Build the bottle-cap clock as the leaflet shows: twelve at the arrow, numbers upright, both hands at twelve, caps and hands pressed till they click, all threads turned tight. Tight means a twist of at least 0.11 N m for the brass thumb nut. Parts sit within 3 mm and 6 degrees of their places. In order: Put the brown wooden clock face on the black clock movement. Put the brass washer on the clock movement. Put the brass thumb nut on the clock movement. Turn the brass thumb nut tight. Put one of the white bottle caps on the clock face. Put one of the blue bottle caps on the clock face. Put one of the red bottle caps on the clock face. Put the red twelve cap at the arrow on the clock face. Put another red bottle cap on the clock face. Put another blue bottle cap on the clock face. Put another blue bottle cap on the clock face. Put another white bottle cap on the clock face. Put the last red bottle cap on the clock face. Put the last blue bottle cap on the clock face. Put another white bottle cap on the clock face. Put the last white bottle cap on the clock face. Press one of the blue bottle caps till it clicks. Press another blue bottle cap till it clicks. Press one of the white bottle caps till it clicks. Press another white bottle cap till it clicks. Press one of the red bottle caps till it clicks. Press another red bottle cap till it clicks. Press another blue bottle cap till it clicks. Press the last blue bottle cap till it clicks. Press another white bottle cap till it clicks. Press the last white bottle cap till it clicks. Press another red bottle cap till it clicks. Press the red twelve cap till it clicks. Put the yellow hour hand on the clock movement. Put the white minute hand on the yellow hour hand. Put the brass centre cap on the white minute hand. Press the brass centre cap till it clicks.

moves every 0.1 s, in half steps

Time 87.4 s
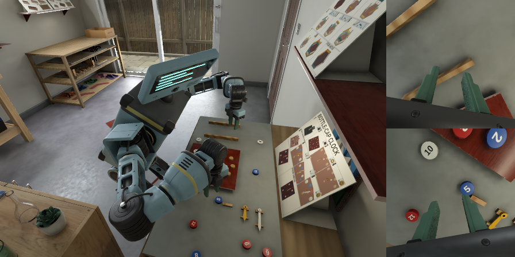C536 R515667373500600500588500548037e456627326 L553665482500600500550500413037e543626558

B508479500
B505485500
B502492500
hold
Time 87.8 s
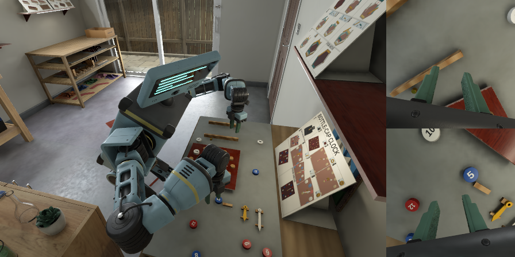C536 R515667366500600500588500548037e457627319 L554665475500600500550500413037e544626550

hold
hold
hold
hold
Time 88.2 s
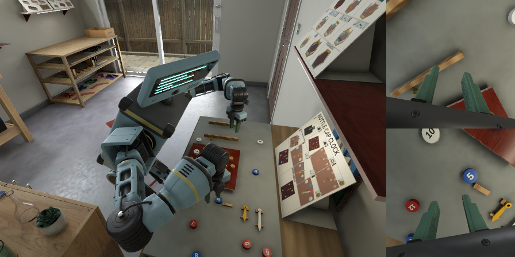C536 R515667367500600500588500548037e457627319 L554665476500600500550500413037e544626551

R486502486500500500509
R467506471
R444514450
R430522436
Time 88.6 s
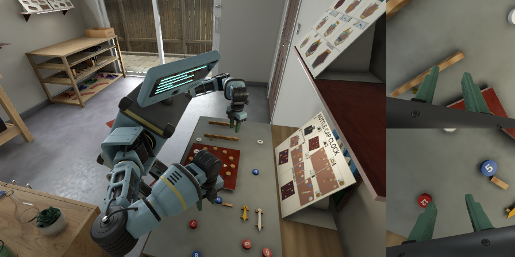C536 R507669359501600500588500548046e447629317 L554665476500600500550500413037e544626551

R432530438502500500500
R444538450
R467546471
R489552490
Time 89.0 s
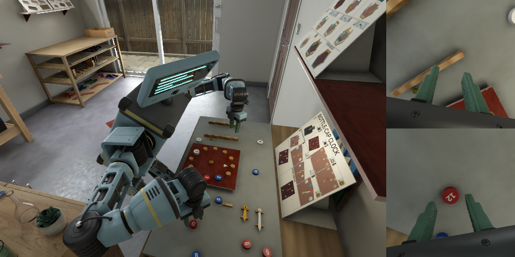C536 R497678350501600500588499548046e429634317 L554665476500600500550500413037e544626551

R500544500
R500532500
R500516500
hold
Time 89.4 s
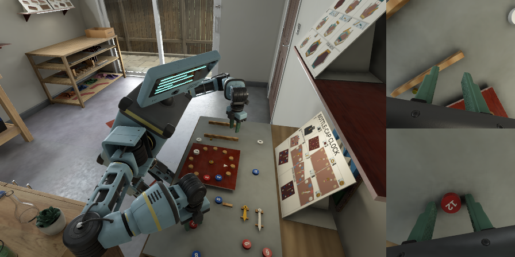C536 R497683350500600500588500548046e428635317 L554665476500600500550500413037e544626551

hold
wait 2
R500500500500500500479
hold
hold
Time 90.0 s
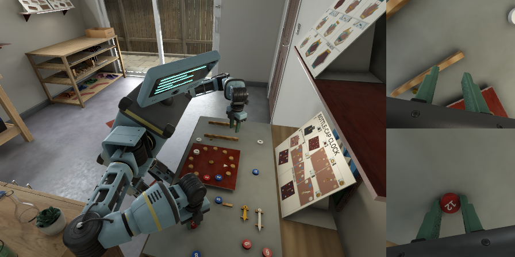C536 R497683350500600500588500548030e428635317 L554665476500600500550500413037e544626551

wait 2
R500500500500500500495
R500488500
R502466502
R514450518500498500500
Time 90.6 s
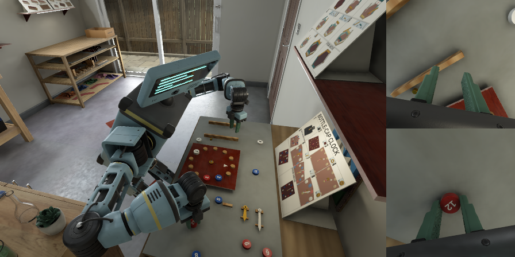C536 R497680350501600500588499548029e428634317 L554665476500600500550500413037e544626551

R534448547500494500500
R553456574500490502500e603472502 Le502500500
R564468593500488502500
R569478602500486500500
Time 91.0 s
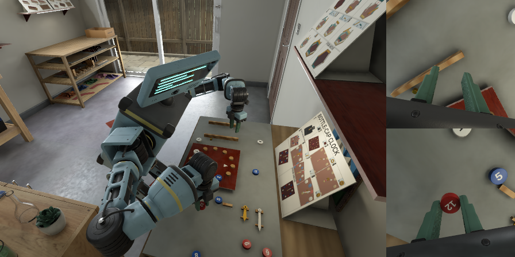C536 R507671365500600500585500553029e448629317 L554665476500600500550500413037e544626550

R571486604500486498500
R571490602500488498500e625474547
R571494602500488500500e620476556
R573498605500486500500e616480568
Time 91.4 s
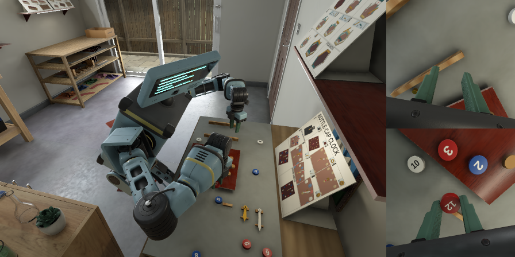C536 R522668387499600500579501561029e476624327 L554665476500600500550500413037e544626550

R573502607500486498500
R571506602500486498500
R569508600500486498500
R559514587500488498500
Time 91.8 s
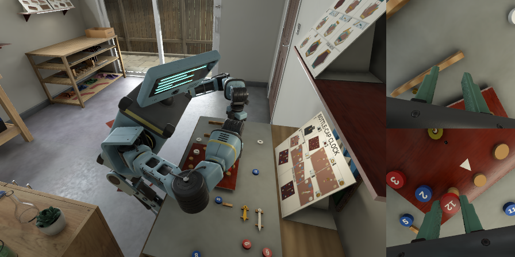C536 R538669410500600500572501569029e498622345 L554665476500600500550500413037e544626550

R542520562500492498500
R524518531502496500500
R511508510
hold
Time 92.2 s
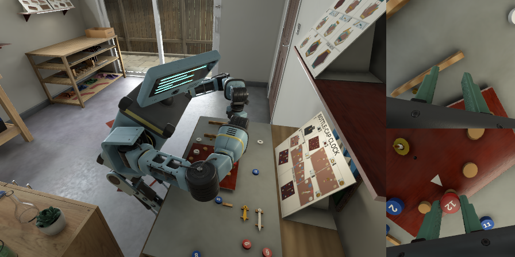C536 R544672419499600500569500572029e505624353 L554665476500600500550500413037e544626551

hold
hold
R500506502
R499512504
R500518502
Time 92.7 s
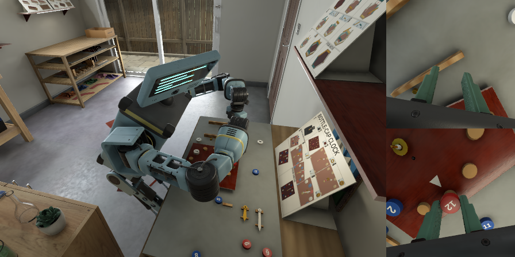C536 R544673419500600500569500572029e505625353 L554665476500600500550500413037e544626551

R500522500
R500524500
R500522500
hold
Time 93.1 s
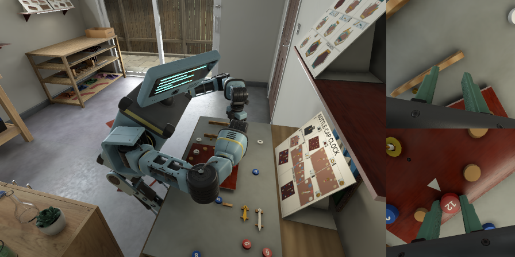C536 R544678419500600500569500572030e506627353 L554665476500600500550500413037e544626551

hold
hold
R500506500500500500510
R500506500500500500508
hold
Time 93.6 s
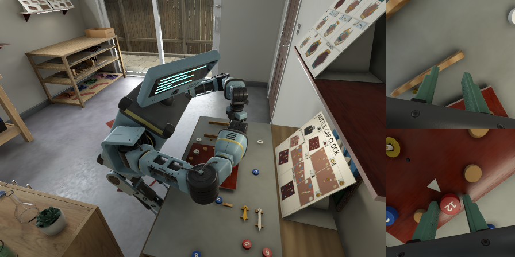C536 R544679419500600500569500572037e506627353 L554665476500600500550500413037e544626551

hold
R500486500e498484500
R500464500
R500448500
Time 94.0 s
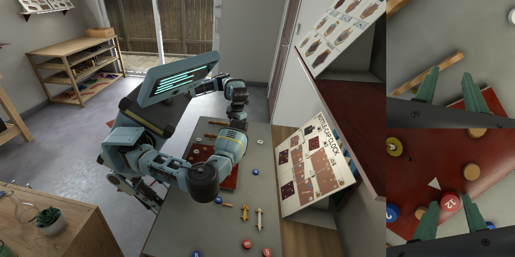C536 R544675419500600500569500572037e505625353 L554665476500600500550500413037e544626550

R500444500
R500460500
R500480500
hold
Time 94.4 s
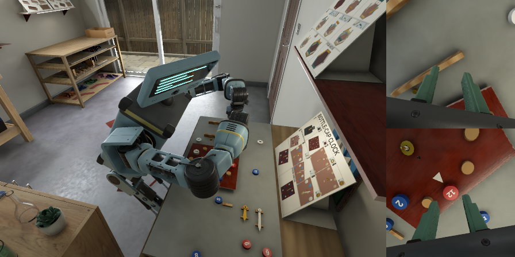C536 R544667419500600500569500572037e505621354 L554665476500600500550500413037e544626550

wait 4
R500502502
hold
hold
hold
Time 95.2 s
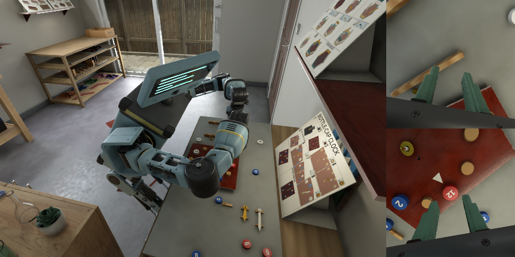C536 R544667420500600500569500572037e505621354 L554665476500600500550500413037e544626550

B499498500
B496493500
B492485500
B489477500
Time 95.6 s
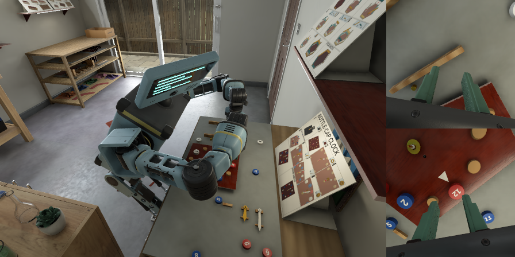C536 R541667416500600500569500572037e503621351 L551665473500600500550500413037e542626548

B487471500
B486469500
B486470500
B488474500
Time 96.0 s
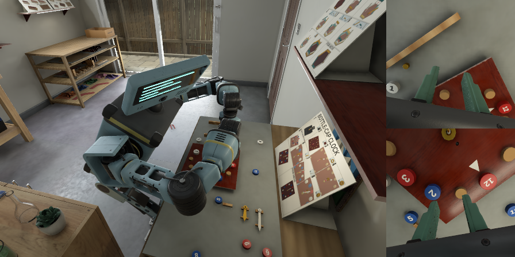C536 R532667404500600500569500572037e494621340 L542665461500600500550500413037e533626537

B490479500
B493486500
hold
hold
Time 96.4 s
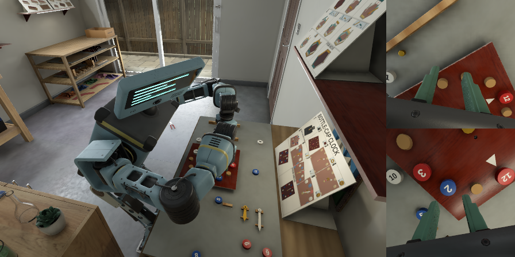C536 R528667400500600501569500572037e489621334 L538665456500600500550500413037e529626531

hold
hold
hold
hold
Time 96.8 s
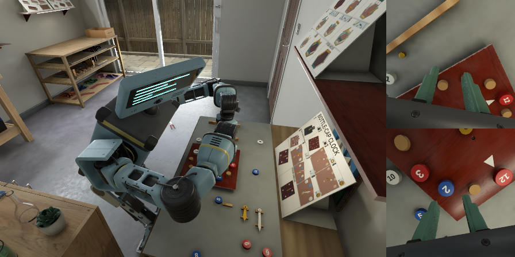C536 R529667400500600500569500572037e490621335 L539665457500600500550500413037e529626531

hold
hold
R509500479500500500509 L512500485500500500509
R518500452500502500500 L525502465
